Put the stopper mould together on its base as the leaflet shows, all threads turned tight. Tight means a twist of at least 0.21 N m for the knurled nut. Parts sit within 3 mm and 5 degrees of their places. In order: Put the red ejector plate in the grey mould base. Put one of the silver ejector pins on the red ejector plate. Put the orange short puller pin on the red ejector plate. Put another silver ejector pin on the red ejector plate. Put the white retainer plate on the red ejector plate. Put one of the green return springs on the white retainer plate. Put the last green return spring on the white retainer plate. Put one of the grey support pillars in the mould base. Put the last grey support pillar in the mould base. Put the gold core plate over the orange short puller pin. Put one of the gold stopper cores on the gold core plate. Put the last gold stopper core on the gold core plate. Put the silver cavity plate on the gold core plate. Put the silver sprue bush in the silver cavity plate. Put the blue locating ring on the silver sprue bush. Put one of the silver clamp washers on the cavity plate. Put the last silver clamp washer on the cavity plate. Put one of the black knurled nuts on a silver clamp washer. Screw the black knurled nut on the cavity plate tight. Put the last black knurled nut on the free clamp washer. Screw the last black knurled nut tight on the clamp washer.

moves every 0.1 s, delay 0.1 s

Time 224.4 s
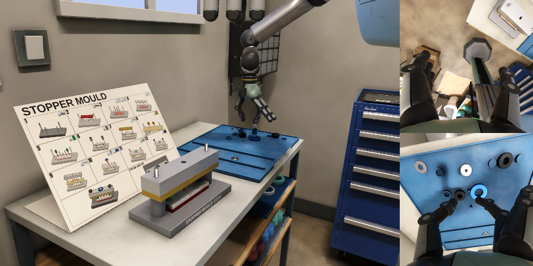C519 R556583554505600497581495441034t500474645i523600631m500525646r477603629e607463539 L511493347500600499516501599126t500576645i523426647m500426647r477426647e543406280

R517503518
R511501512
R507500506
R504499502
R502499500
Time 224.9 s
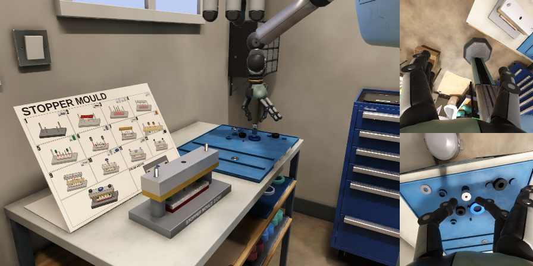C519 R562584560505600497581494441034t500474645i523600631m500525646r477603629e609463539 L510493347500600499516501599126t500576645i523426647m500426647r477426647e543406280

hold
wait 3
R500499497
R499499496
hold
R501498499
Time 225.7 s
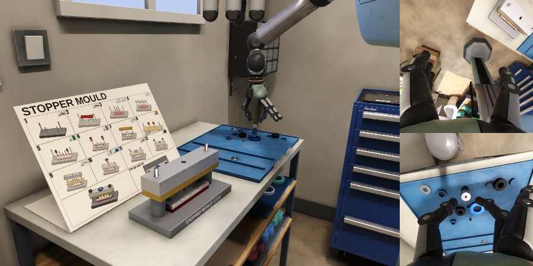C519 R561584560505600497581494441034t500474645i523600631m500525646r477603629e609463539 L511493347500600499516501599126t500576645i523426647m500426647r477426647e543406280

hold
hold
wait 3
R501504499
R501509499499500500500
R501511498
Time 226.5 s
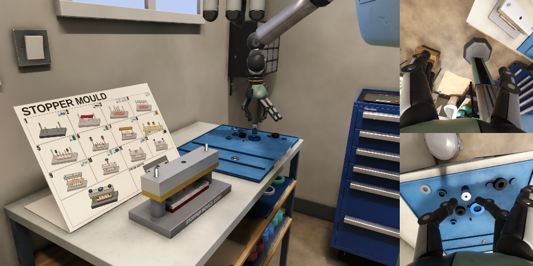C519 R561586560505600497581494441034t500474645i523600631m500525646r477603629e607463539 L511493347500600499516501599126t500576645i523426647m500426647r477426647e543406280

R501510498
R501506499
R502503499
hold
hold
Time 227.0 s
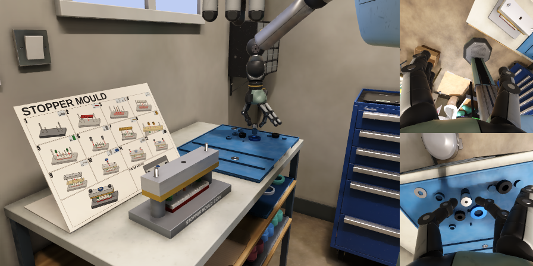C519 R562590560506600496581493441034t500474645i523600631m500525646r477603629e605464539 L510493347500600499516501599126t500576645i523426647m500426647r477426647e543406280

hold
hold
R500499499t500503500i500503498m500497500
Rt500505500m500495500
Rt500505500
Rt500505500m500495500
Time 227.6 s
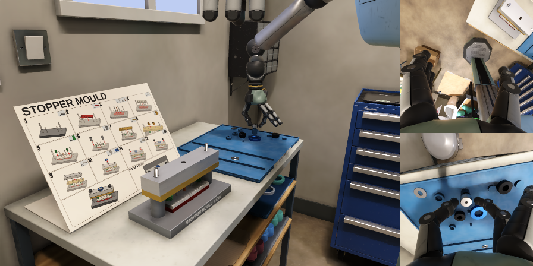C519 R562590560505600496581493441026t500477645i523602630m500521646r477603629e605464539 L510493347500600499516501599126t500576645i523426647m500426647r477426647e543406280

Rt500505500m500495500
Rt500505500m500495500
Rt500501500m500498500
Rt500504498i500498502m500493497r500498502
Rt500507497i500494505m500488495r500494505
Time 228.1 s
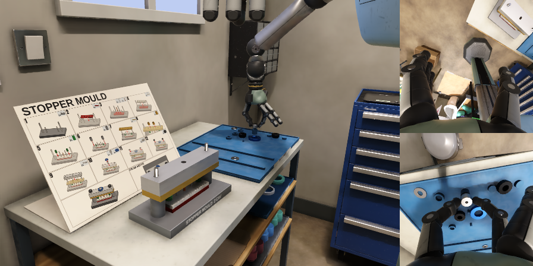C519 R562590560505600496581493441021t500480645i523602629m500518647r477603629e605464539 L511493347500600499516501599126t500576645i523426647m500426647r477426647e543406280

Rt500508497m500487495r500494505
Rt500509497i500494505r500494505
Ri500494505r500494505
Ri500493505r500494505
Ri500493505r500493505
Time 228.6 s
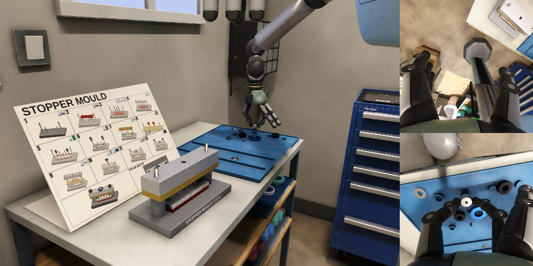C519 R562590560506600496581493441019t500481645i523593637m500517646r477594637e605464539 L511493347500600499516501599126t500576645i523426647m500426647r477426647e543406280

hold
R501495499i500495503
R501488499r500498501
R501482499
R501478499i500497502r500497501
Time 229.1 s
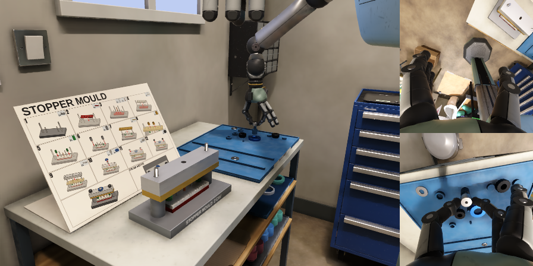C519 R562586560505600496581494441019t500481645i523586642m500517646r477588641e608463539 L510493347500600499516501599126t500576645i523426647m500426647r477426647e543406280

R498473495i500497502r500496502
R493466488r500495502
R485468478i500499500r500495503
R476477467501500500500i500501499r500495502
R471486460i500500499r500496502
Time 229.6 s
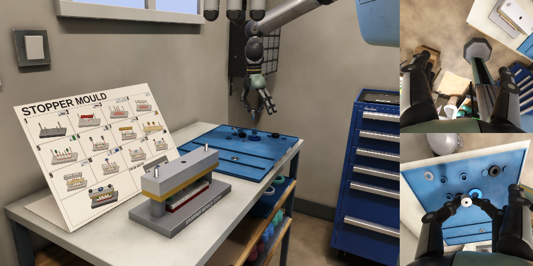C519 R555571551505600497581494441019t500481645i523583643m500517646r477581644e612461539 L511493347500600499516501599126t500576645i523426647m500426647r477426647e543406280

R468490457500500501500i500498501
R468492456i500496502r500498501
R468492455500499501500
R469492456
R469492455500500501500e463497497
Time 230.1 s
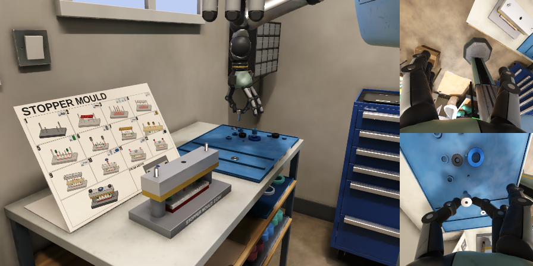C519 R536567528503600498581496442019t500481645i523580644m500517646r477578645e598461539 L510493347500600499516501599126t500576645i523426647m500426647r477426647e543406280

R470492454e461495495
R470491454500500501500
R472492453500500501500
R473492452
R474492453
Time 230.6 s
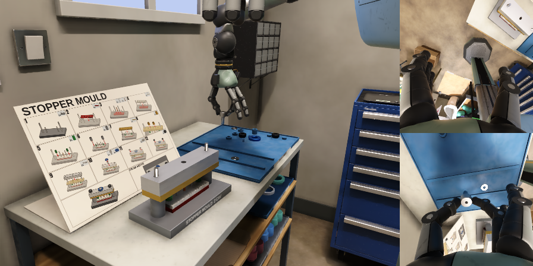C519 R519563503502600499581498442019t500481645i523580645m500517646r477578645e576460534 L510493347500600499516501599126t500576645i523426647m500426647r477426647e543406280

R475491452
R477491450
R479492449e456497475
R481492449e458496473
R482492448
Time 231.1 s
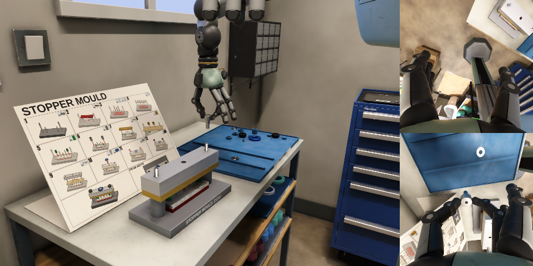C519 R506559476502600499581498442019t500481645i523580645m500517646r477578645e554459522 L510493347500600499516501599126t500576645i523426647m500426647r477426647e543406280

R484492448e462495468
R487491448499500499500e463489464 Le499499501
R489491446e465486461
R489492447e468487459
R490492448499499499500e471492456
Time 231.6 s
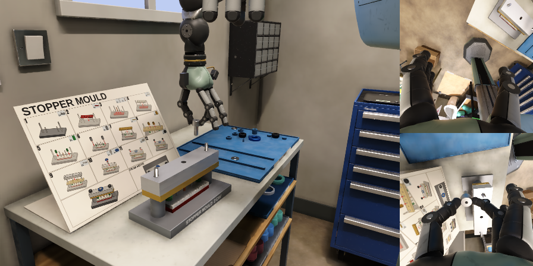C519 R497555447503600499581497442019t500481645i523580645m500517646r477578645e534454503 L510493346500600499516501599126t500576645i523426647m500426647r477426647e544406280

R490492447
R492495451499500499500
R493497458499500499500e483501461
R495502469e488496469
R497509481e492499477
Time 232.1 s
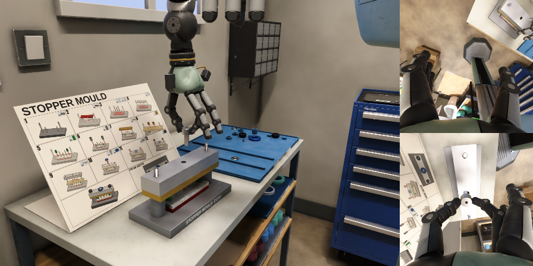C519 R492554422505600497581494442019t500481645i523580645m500517646r477578645e523452482 L510493346500600499516501599126t500576645i523426647m500426647r477426647e544406280

R500511492e496504489
R500508498e498506494
R501505501e499505498
Re499500500
hold
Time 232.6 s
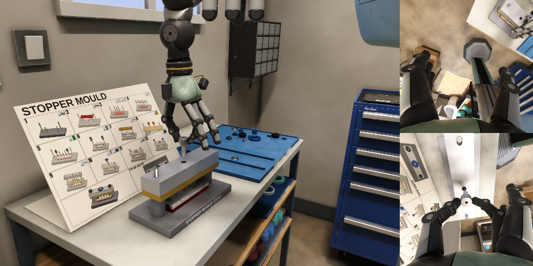C519 R491558420505600497581494442019t500481645i523580645m500517646r477578645e522454479 L510493346500600499516501599126t500576645i523426647m500426647r477426647e543406280

hold
R502499501
hold
hold
R502499503
hold
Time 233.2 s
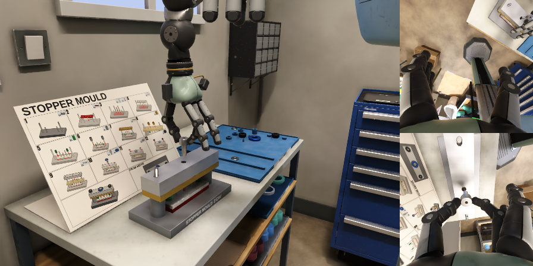C519 R491558420505600497582494442019t500481645i523580645m500517646r477578645e522454479 L510493346500600499516501599126t500576645i523426647m500426647r477426647e543406280

hold
hold
R501499501
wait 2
R501504501
R500509501501501500500
R500510500
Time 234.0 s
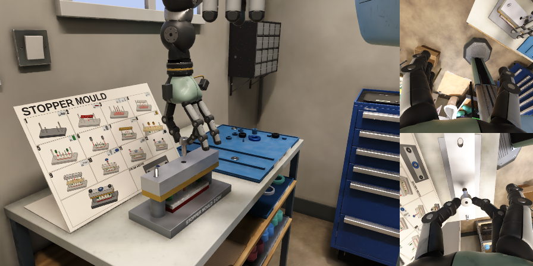C519 R491560421505600497581495442019t500481645i523580645m500517646r477578645e522455479 L510493346500600499516501599126t500576645i523426647m500426647r477426647e543406280

R501509500
R501509501
R502511501
R502513501
R501513501
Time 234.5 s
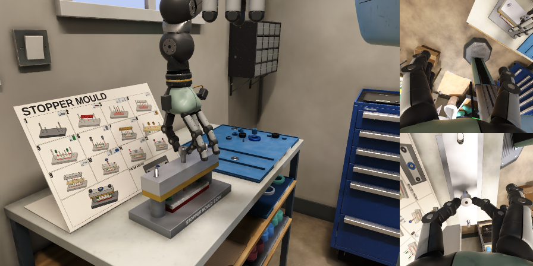C519 R491566420505600498581495442019t500481645i523580645m500517646r477578645e521459477 L510493346500600499516501599126t500576645i523426647m500426647r477426647e543406280

R501509501
R502505501
R502502501
hold
hold
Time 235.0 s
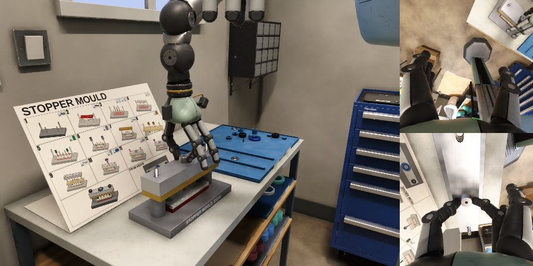C519 R491570420505600498581495442019t500481645i523580645m500517646r477578645e521461477 L510493346500600499516501599126t500576645i523426647m500426647r477426647e543406280

Rt500504498i500499500m500494498
Rt500501500i500499500m500499500
Rt500499500i500501500m500501500
Rt500499500i500501500
Rt500498500m500500499
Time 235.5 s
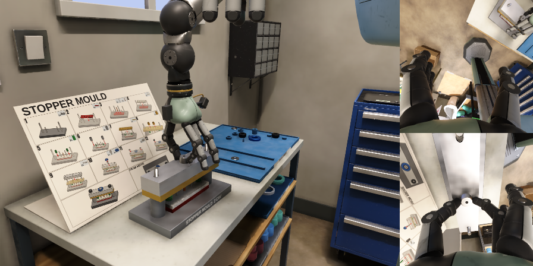C519 R491570420505600498581495442022t500480645i523580644m500519647r477578645e521461477 L510493346500600499516501599126t500576645i523426647m500426647r477426647e543406280

Rm500501500
Rt500494500i500501499m500505500r500502499
Rt500490500i500512493m500508500r500513493
Rt500485500i500516490m500511500r500516491
Rt500482499i500516490m500512500r500516490
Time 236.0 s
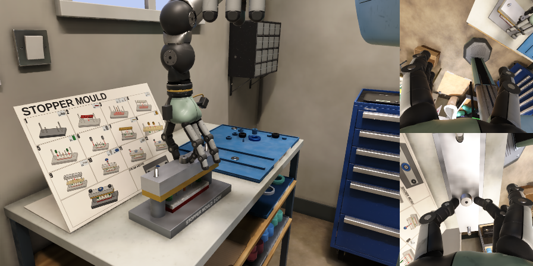C519 R491570420505600498581495442034t500474645i523586641m500525646r477585642e521461477 L510493346500600499516501599126t500576645i523426647m500426647r477426647e543406280

Rt500486500i500512491m500511500r500513491
Rt500493500r500509493
Rt500499500i500504496r500506495
hold
Rt500501500i500502498
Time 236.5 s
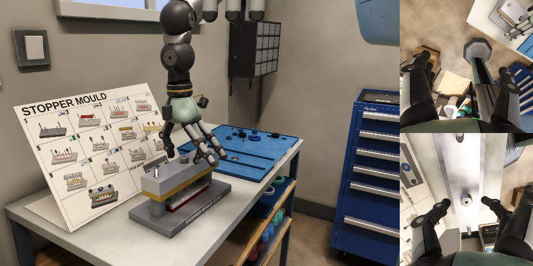C519 R491570420505600498581495442060t500460645i523601631m500537646r477601630e521461477 L510493346500600499516501599126t500576645i523426647m500426647r477426647e543406280

hold
R501495501
R501488501
R504480506500501500500
R509474514500503500500
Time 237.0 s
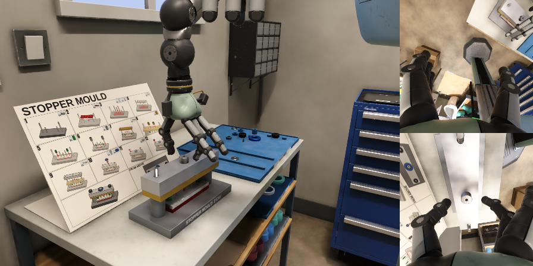C519 R492565421505600498581495441059t500460644i523602629m500537646r477602630e522458479 L510493346500600499516501599126t500576645i523426647m500426647r477426647e543406280

R514479525500506500500
R520494536500509500500e514492535
R524505543501510500500e518499538 Le498504501
R525509546501511500500e521504540
R525510546501512500500
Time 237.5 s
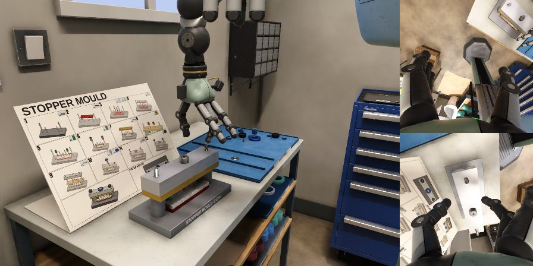C519 R502562441504600498570496429059t500460645i523602629m500537646r477602630e531456498 L511493346500600499516501599126t500576645i523426647m500426647r477426647e543406279

R525510545500511500500
R526511545500511500500
R525510546501511500500
R525511545501511500500
R525511545501511500500e535502530
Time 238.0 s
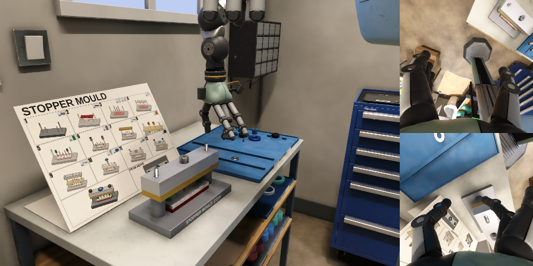C519 R516569465503600498553497415059t500460645i523602629m500537646r477602630e549459519 L511493346500600499516501599126t500576645i523426647m500426647r477426647e543406279

R525510545501511500500e537500528
R525509545501511501500e541504526
R525509546500511501500e544504524
R526511546500511500500e544507520
R526511546501511500500e547511518
